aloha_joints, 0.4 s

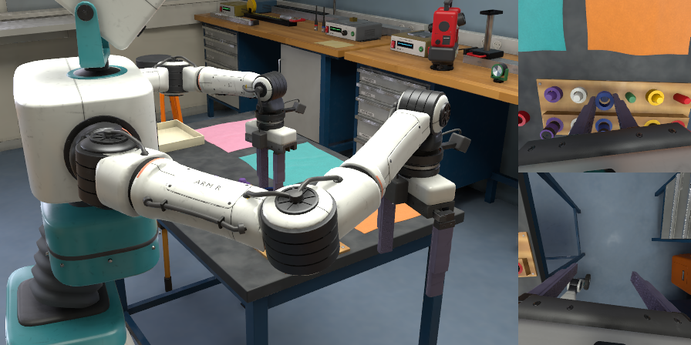R joints 86 58 -73 92 -92 104 -147, 485 -355 115, 0 0 -100, 0 -100 0, 128. L joints 80 41 -81 102 -97 94 82, 458 175 29, 0 0 -100, 36 -93 0, 40. Torso joints 353. Base. Camera -26 -1048 628, 32 86 -39, 93 -35 -2
[1.395, 0.708, -1.412, 1.785, -1.690, 1.639, 1.434, 0.31, 1.505, 1.020, -1.277, 1.599, -1.600, 1.809, -2.570, 1.00, 0.353, 0.000, 0.000, 0.000]

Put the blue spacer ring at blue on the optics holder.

[1.378, 0.709, -1.421, 1.784, -1.705, 1.622, 1.432, 0.27, 1.505, 1.020, -1.277, 1.599, -1.600, 1.809, -2.571, 1.00, 0.353, 0.000, 0.000, 0.000]
